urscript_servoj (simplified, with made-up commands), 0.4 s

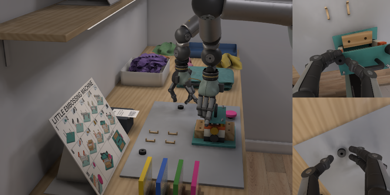R joints 86 36 -121 81 -56 2 -28, 561 -279 53, 0 0 -100, -96 28 0, 39, tips 0 -29 145, 23 28 146, 0 28 147, -23 100 131. L joints 99 16 -123 115 -59 -4 -100, 410 68 134, 0 1 -100, -26 -97 -1, 23, tips 0 18 144, 23 -8 144, 0 -22 147, -23 -85 142. Torso joints 879. Base. Camera 337 1568 765, 19 -92 -35, -98 -21 -1
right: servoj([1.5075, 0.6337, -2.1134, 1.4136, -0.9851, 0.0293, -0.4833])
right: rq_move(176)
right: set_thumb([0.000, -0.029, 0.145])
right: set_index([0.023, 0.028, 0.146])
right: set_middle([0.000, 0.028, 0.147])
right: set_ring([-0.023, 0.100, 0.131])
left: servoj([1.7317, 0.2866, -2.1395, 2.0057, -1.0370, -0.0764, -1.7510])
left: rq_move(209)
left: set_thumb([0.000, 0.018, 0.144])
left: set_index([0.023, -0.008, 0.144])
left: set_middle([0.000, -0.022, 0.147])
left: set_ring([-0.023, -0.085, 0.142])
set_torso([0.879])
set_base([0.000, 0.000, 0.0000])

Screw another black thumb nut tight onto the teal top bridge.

right: servoj([1.5055, 0.6320, -2.1141, 1.4103, -0.9837, 0.0296, -0.4844])
right: set_middle([0.000, 0.027, 0.147])
right: set_ring([-0.023, 0.103, 0.129])
left: servoj([1.8009, 0.2455, -2.2301, 2.0235, -0.9381, -0.0527, -2.6444])
left: rq_move(237)
left: set_index([0.023, -0.008, 0.143])
left: set_middle([0.000, -0.021, 0.146])
left: set_ring([-0.023, -0.086, 0.142])
set_base([0.000, 0.000, 0.0001])
